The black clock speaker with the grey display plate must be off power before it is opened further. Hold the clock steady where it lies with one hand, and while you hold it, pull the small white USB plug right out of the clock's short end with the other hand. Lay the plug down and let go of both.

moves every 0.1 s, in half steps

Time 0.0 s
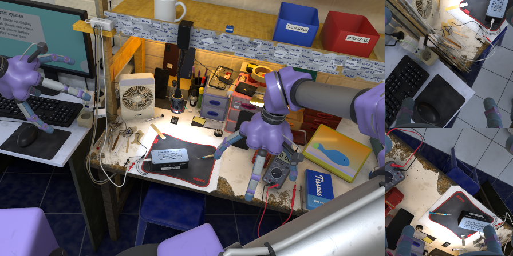C542 R560657387500600500404500529195t500390679i609500679m500609679r391500679 L412641432550573547585469458195t500610679i610500679m500390679r390500679

hold
Li503500499r497500499
Li513500495r487500495
Li523500489r477500489
Li529500483r471500483
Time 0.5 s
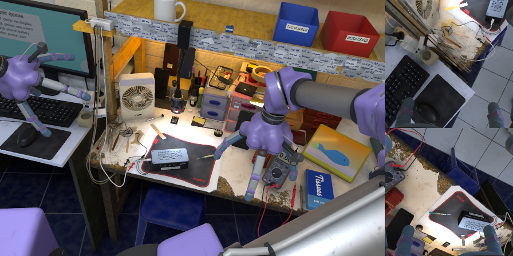C542 R560657387500600500404500529195t500390679i609500679m500609679r391500679 L412641432550573547585469458195t500610679i627500672m500390679r373500672

Li523500484r477500484
Li513500490r487500490
Li506500495r494500495
Li505500496r495500496
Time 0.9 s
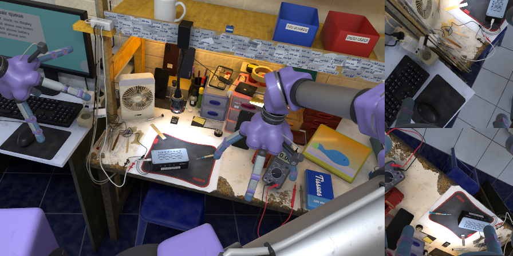C542 R560657387500600500404500529195t500390679i609500679m500609679r391500679 L412641432550573547585469458195t500610679i644500659m500390679r356500659

Rt500501500i498500500m500498500r502500500 Li503500497r497500497
Rt500507501i491500502m500491502r509500502
Rt500534509i478500506m500478506r522500506
Rt500534508i478500505m500478505r522500505
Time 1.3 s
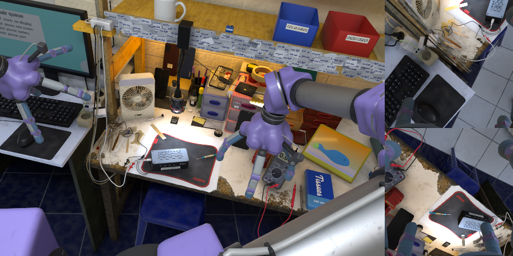C542 R560657387500600500404500529165t500411685i596500683m500596683r404500683 L412641432550573547585469458195t500610679i646500657m500390679r354500657

Rt500535505i482500503m500478504r518500503
Rt500539498i489500500m500478502r511500500
Rt500539495i491500500m500482501r509500500
Rt500540489i492500499m500486499r508500499
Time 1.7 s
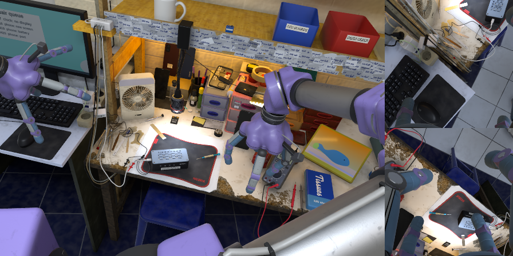C542 R560657387500600500404500529091t500460684i580500684m500571685r420500684 L412641432550573547585469458195t500610679i646500657m500390679r354500657

Rt500537483i492500499m500491498r508500499
Rt500531485i493500499m500492498r507500499
Rt500524488i493500498m500493498r507500498
Rt500520490i494500498m500493497r506500498
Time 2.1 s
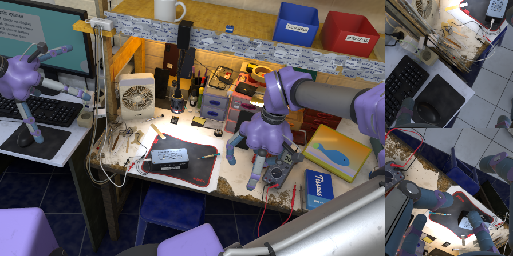C542 R560657387500600500404500529042t500499666i570500682m500561683r430500682 L412641432550573547585469458195t500610679i646500657m500390679r354500657

Rt500520489i494500498m500493498r506500498
Rt500519487i494500498m500494497r506500498 Lt500499500m500501500
R498506497500500503500t500517483i495500498m500495498r505500498 L503500500502502499500t500488500m500512500
R493514493501498509500t500511487m500497498 L509502499503506498500t500488500m500512500
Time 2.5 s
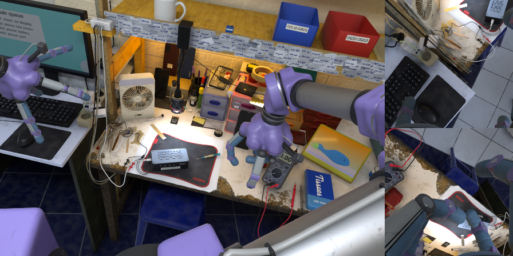C542 R560658387499600500404499529011t500523649i563500680m500553680r437500680 L413641432551573547585469457185t500602679i646500657m500398679r354500657

R488520494505496514500t500505491 L513504498506512498500t500490500m500511500
R486526495507496517500t500502494 L518506497509516496500t500494500m500511500
R487524499507496517500 L518510497509516496500t500495500m500511500
R492520503508496514500 L516514498508512497500t500495500m500511500
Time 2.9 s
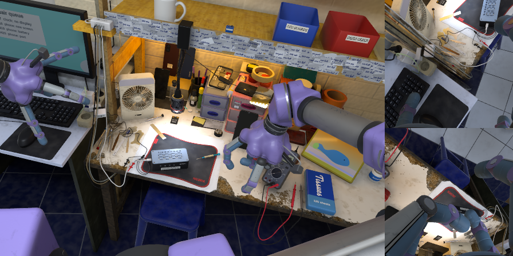C542 R557663386487599505404486525006t500526641i562500679m500552679r438500679 L417643432557568545579470446162t500593679i646500657m500411679r354500657

R498514504508498511500 L513516498506510495500t500494500m500511500
R496512508507498510500t500500501 L510520497506512495500t500492500m500511500
R496516518511498512500t500500502 L514530495509516496500t500492500m500511500
R501520529515496514500 L515542497511518495500t500492500m500511500
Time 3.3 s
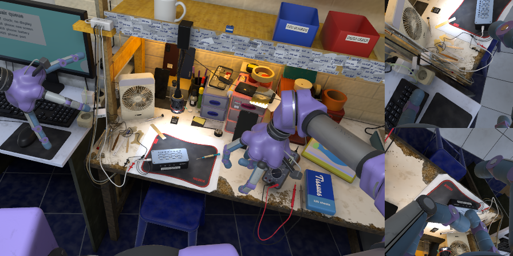C542 R555666390478597511405476522006t500526642i562500679m500552679r438500679 L420648431564564543572471437140t500584679i646500657m500424679r354500657

R507520534515496514500t500499503 L516540495509516496500t500492500m500512500
R509516533513498511500t500499502 L513532498508512497500t500492500m500512500
R506516533510500507500 L509526499505508496500t500492500m500512500
R506516533511500505500 L508526497503508498500t500492500m500512500
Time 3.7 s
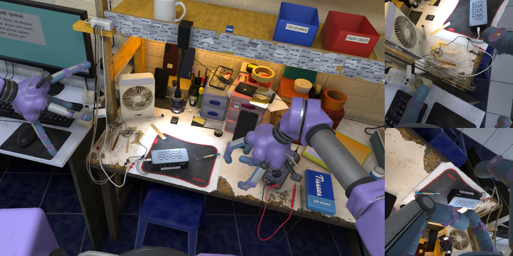C542 R557670397470593519407466518007t500525644i562500679m500552679r438500679 L423655430569560540565472429116t500574679i646500657m500438679r354500657

R506516533511498505500 L508526497503508498500t500490500m500512500
R509522540513498508500 L510534497506510498500t500489500m500513500
R511534553514498509500t500501498 L515546497508514497500t500488500m500513500
R509542563514498509500t500501497 L519556496509516496500t500488500m500513500
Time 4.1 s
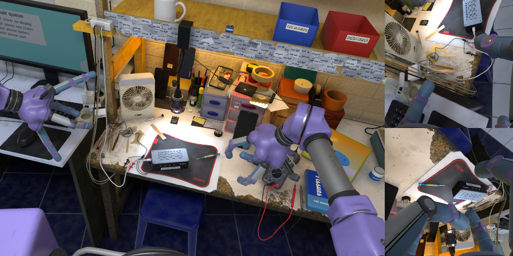C542 R559675407464589527410459512007t500526643i562500679m500552679r438500679 L426663430574557536558475422087t500560679i646500657m500453679r354500657

R496548567511496509500 L521562495508516494500t500487500m500513500
R485554568509494509500t500500499 L523566494510516493500t500487500m500513500
R468558568504492509500 L525568494511516495500t500487499m500513499
R454556563501490509500t500500501 L528568494509516496500t500487499m500513499
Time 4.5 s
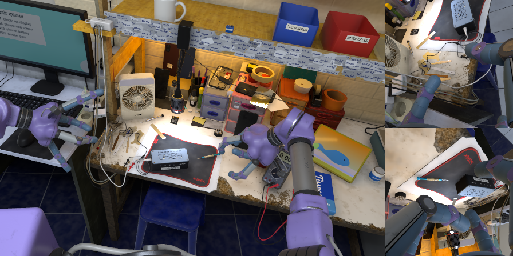C542 R554687421454584529413451505007t500526641i562500679m500552679r438500679 L431678428580551531547479414055t500544679i646500657m500469679r354500657

R442550557501488509500t500500502 L531566495508516497500t500487500m500511500
R433542551500488507500 L534566495509514496500t500488500m500505500
R424536545497486507500 L538564495509514496500t500488500m500504500
R419530541496482505500 L541562492506514495500t500491500
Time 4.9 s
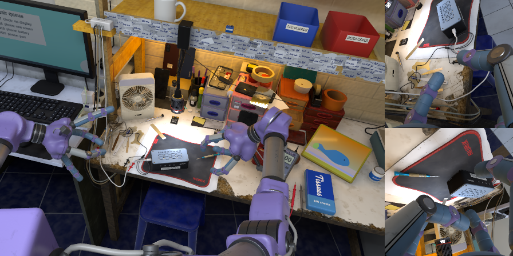C542 R538695431446581522416445496006t500526643i562500679m500552679r438500679 L439692427585547524536484408032t500528679i646500657m500477679r354500657

R414524535496482505500 L544558493506512495500t500493496i497500503m500515493r503500503
R412516529496482505500 L545556490508512497500t500496500i500500501m500501500r500500501
R419510521496482505500 L543548491506510498500t500492496i497500502m500512494r503500502
R430506519496484505500 L540540491504508499500t500483491i496500504m500521486r504500504
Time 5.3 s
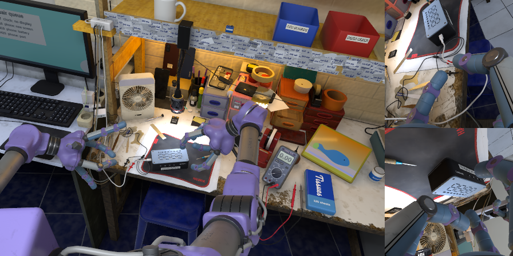C542 R520699437440579512420442486006t500526643i562500679m500552679r438500679 L449703425588543519527487405013t500519676i643500661m500486675r357500661

R445504513497488502500 L534528493504506499500t500499500i501500499m500501500r499500499
R460502507498490501500 L525520494503504500500t500498499i501500499m500504498r499500499
R480500502498494501500 L512510499t500509506i504500496m500483509r496500496
L504504499500502500500t500506504i503500497r497500497
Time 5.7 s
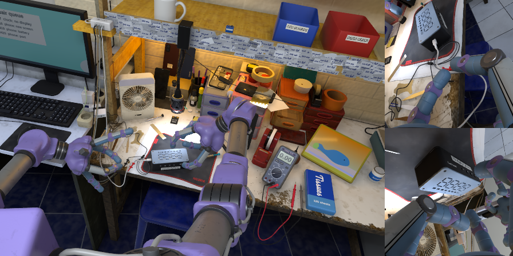C542 R513699438438578507422440482006t500526643i562500679m500552679r438500679 L454707424589543517524489404012t500518676i644500660m500487675r356500660

R500500500
hold
R500502500 Lm500498501
R496510501
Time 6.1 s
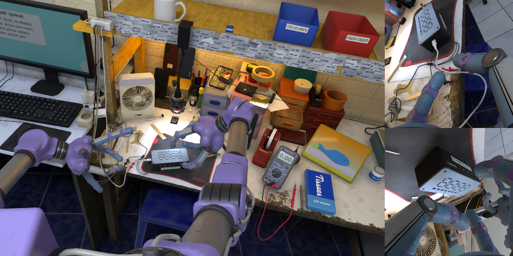C542 R513699438438578507422440482006t500526643i562500679m500552679r438500679 L454707424589543517524489403024t500522679i646500657m500479679r354500657

R491522504500502500500
R489532505501502502500
R487538507501502502500
R489538505
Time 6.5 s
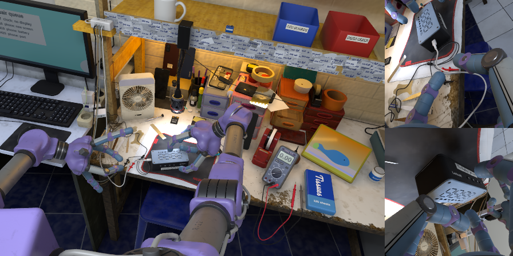C542 R510706439438578508422439483006t500526643i562500679m500552679r438500679 L454707424589543517524489403024t500522679i646500657m500478679r354500657

R491534504500502500500
R497526502
R500516503
R500508500
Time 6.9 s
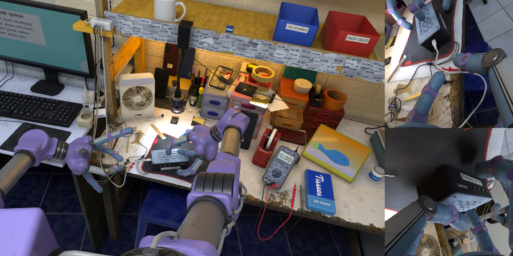C542 R509711440438578509422439484006t500526643i562500679m500552679r438500679 L454707424589543517524489403024t500522679i646500657m500478679r354500657

hold
hold
hold
Ri489500502r511500502
Ri491500503r509500503
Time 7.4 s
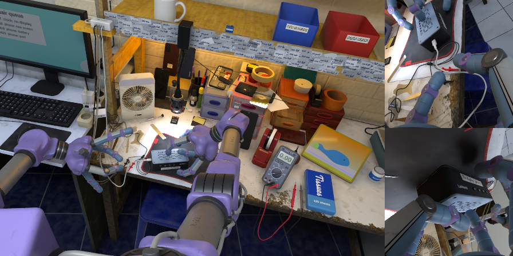C542 R509711440438578509422439484006t500526643i561500680m500552679r439500680 L454707424589543517524489403024t500522679i646500657m500478679r354500657

Ri483500498r517500498
Ri480500495r520500495
Ri480500494r520500494
Ri481500493r519500493
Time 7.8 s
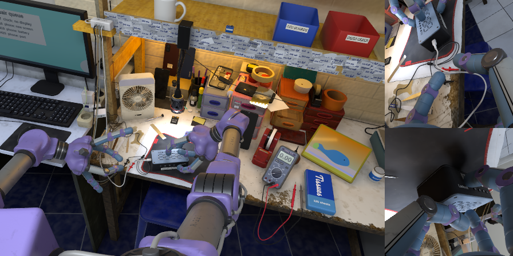C542 R509711440438578509422439484006t500526643i543500678m500552679r457500678 L454707424589543517524489403024t500522679i646500657m500478679r354500657

Ri481500492r519500492
Rr519500493
hold
hold
hold
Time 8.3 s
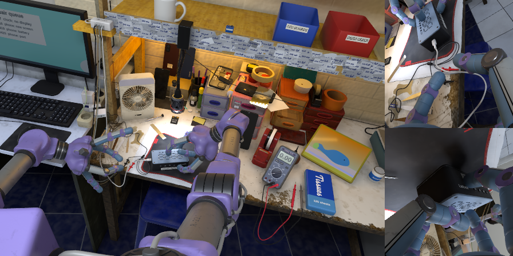C542 R509712440438578509422439484006t500526643i542500678m500552679r458500678 L454707424589543517524489403024t500522679i646500657m500478679r354500657

hold
R500488500501500504500
R500474500501500512500
R493462497499498513500
